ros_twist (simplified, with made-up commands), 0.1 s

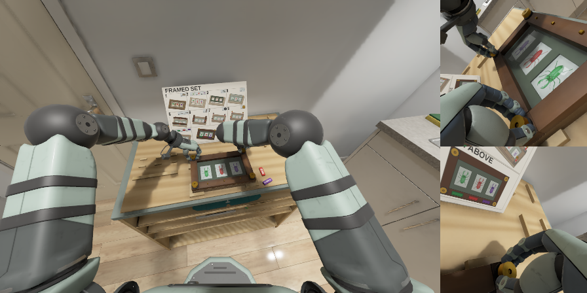R 608 -107 914, -1 0 -100, 73 -68 0, 15, tips 11 27 104, 20 52 105, 7 57 105, -8 35 48. L 563 126 911, -1 -1 -100, -30 96 -1, 14, tips 19 -27 104, 20 -52 105, 6 -54 105, -8 -35 48. Base. Head 0 47. Camera 137 0 1449, 68 0 -74, 0 -100 0

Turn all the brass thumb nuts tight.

right_twist: {linear: {x: 0.003, y: -0.004, z: 0.000}, angular: {x: 0.02, y: 0.01, z: 0.05}}
right_gripper: {position: 0.001}
right_thumb: {thumb_x: -0.023, thumb_y: -0.063, thumb_z: 0.014}
right_index: {index_x: 0.010, index_y: 0.037, index_z: 0.006}
right_middle: {middle_x: 0.005, middle_y: 0.042, middle_z: 0.016}
right_ring: {ring_x: 0.000, ring_y: 0.000, ring_z: 0.000}
left_twist: {linear: {x: 0.000, y: 0.003, z: 0.006}, angular: {x: 0.01, y: -0.01, z: 0.03}}
left_gripper: {position: 0.000}
left_thumb: {thumb_x: 0.026, thumb_y: 0.050, thumb_z: 0.015}
left_index: {index_x: 0.004, index_y: -0.032, index_z: 0.008}
left_middle: {middle_x: -0.001, middle_y: -0.041, middle_z: 0.014}
left_ring: {ring_x: 0.000, ring_y: 0.000, ring_z: 0.000}
cmd_vel: {linear: {x: 0.000, y: 0.000}, angular: {z: 0.00}}
head: {pan: 0.00, tilt: 0.00}
